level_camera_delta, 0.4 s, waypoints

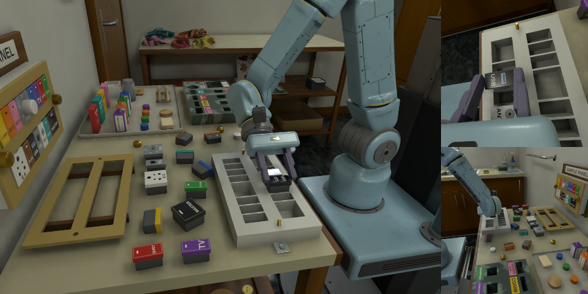R 100 327 479, 16 53 -84, -98 1 -18, 43. Camera 388, 1 48 87, 100 -2 0

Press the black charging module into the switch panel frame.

R500522500501500501490
